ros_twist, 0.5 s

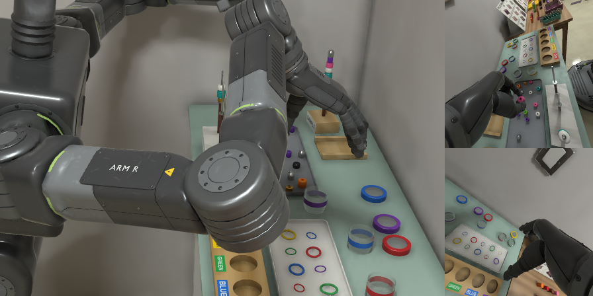R 471 -98 1053, 0 0 -100, 100 0 0, 96, tips 15 -12 123, 21 106 124, 4 106 125, -13 107 122, -28 104 102. L 451 346 924, -15 -7 -99, -42 91 0, 4, tips 15 -34 124, 15 -62 126, 7 -44 71, -10 -41 63, -21 -39 57. Base. Camera 235 -1071 1584, 8 87 -48, 100 -7 4

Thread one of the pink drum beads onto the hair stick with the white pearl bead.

right_twist: {linear: {x: 0.000, y: 0.000, z: 0.000}, angular: {x: 0.00, y: 0.00, z: 0.00}}
right_gripper: {position: 0.096}
right_thumb: {thumb_x: 0.000, thumb_y: 0.000, thumb_z: 0.000}
right_index: {index_x: 0.000, index_y: 0.000, index_z: 0.000}
right_middle: {middle_x: 0.000, middle_y: 0.000, middle_z: 0.000}
right_ring: {ring_x: 0.000, ring_y: 0.000, ring_z: 0.000}
right_little: {little_x: 0.000, little_y: 0.000, little_z: 0.000}
left_twist: {linear: {x: -0.124, y: 0.106, z: 0.111}, angular: {x: 0.00, y: 0.00, z: 0.00}}
left_gripper: {position: 0.000}
left_thumb: {thumb_x: 0.000, thumb_y: 0.000, thumb_z: 0.000}
left_index: {index_x: 0.000, index_y: 0.000, index_z: 0.000}
left_middle: {middle_x: 0.000, middle_y: 0.000, middle_z: 0.000}
left_ring: {ring_x: 0.000, ring_y: 0.000, ring_z: 0.000}
left_little: {little_x: 0.000, little_y: 0.000, little_z: 0.000}
cmd_vel: {linear: {x: 0.000, y: 0.000}, angular: {z: 0.000}}
